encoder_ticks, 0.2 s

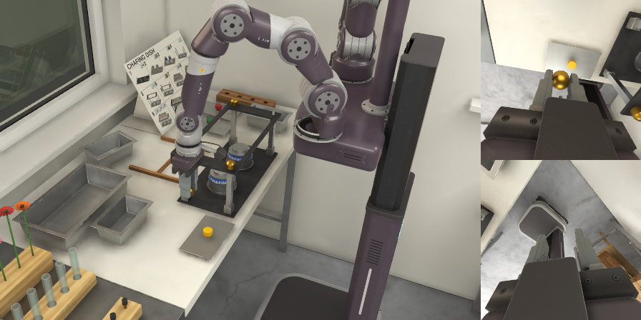R joints 72 1 47 122 -2 11 -34, 129 -404 1023, -1 0 -100, -59 -81 0, 46. L joints 29 32 27 107 -4 14 -25, 357 354 977, 0 2 -100, 0 -100 -2, 27. Torso joints 844. Base. Camera -204 1395 1861, 31 -77 -55, -92 -39 4
2868,2056,2585,3431,2029,2168,1658,46,2373,2407,2361,3264,2001,2203,1769,27,844,0,0,2048

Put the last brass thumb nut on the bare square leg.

2869,2057,2585,3431,2033,2169,1654,46,2251,2354,2372,3318,2024,2195,1867,19,844,0,0,2048
